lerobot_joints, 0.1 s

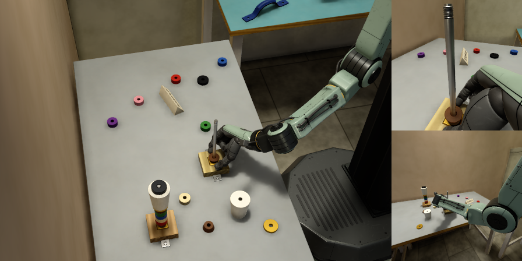R joints -24 8 78 -49 -77 133, 624 58 842, 58 1 -82, 2 -100 0, 27, tips 20 23 149, 20 87 150, 8 52 82, -14 50 72. Torso joints 762. Camera 1012 1035 2228, -20 -61 -77, -95 30 1
{"j1.pos": -24.4, "j2.pos": 8.1, "j3.pos": 77.9, "j4.pos": -49.0, "j5.pos": -76.8, "j6.pos": 133.2, "grip.pos": 24, "thumb_x.pos": 20.3, "thumb_y.pos": 23.4, "thumb_z.pos": 148.7, "index_x.pos": 19.7, "index_y.pos": 86.9, "index_z.pos": 150.2, "middle_x.pos": 8.3, "middle_y.pos": 52.4, "middle_z.pos": 81.7, "ring_x.pos": -14.1, "ring_y.pos": 49.9, "ring_z.pos": 71.9, "t1.pos": 761.8}

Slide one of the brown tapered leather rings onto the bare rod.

{"j1.pos": -24.4, "j2.pos": 8.2, "j3.pos": 77.8, "j4.pos": -49.0, "j5.pos": -76.8, "j6.pos": 133.2, "grip.pos": 33, "thumb_x.pos": 18.7, "thumb_y.pos": 16.9, "thumb_z.pos": 148.7, "index_x.pos": 19.0, "index_y.pos": 92.7, "index_z.pos": 150.2, "middle_x.pos": 8.2, "middle_y.pos": 52.7, "middle_z.pos": 87.9, "ring_x.pos": -13.6, "ring_y.pos": 49.1, "ring_z.pos": 78.3, "t1.pos": 761.8}
